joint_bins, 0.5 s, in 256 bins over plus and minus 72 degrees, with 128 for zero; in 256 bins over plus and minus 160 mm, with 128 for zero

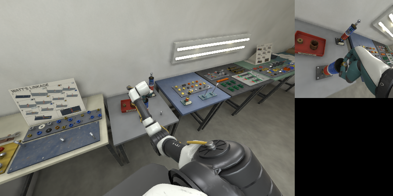R joints 30 5 86 -20 -87 39, 559 -340 249, 0 0 -100, 71 -70 0, 6, tips 17 31 107, 18 58 109, 7 45 63, -10 43 56, -22 42 51. Torso joints 437. Base. Head -32 43. Camera 63 -50 806, 62 -39 -68, -53 -85 0

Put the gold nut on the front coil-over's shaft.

153 120 80 101 98 212 0 127 127 128 128 128 128 128 128 127 128 128 128 128 128 128 128 128 128 128 128 128
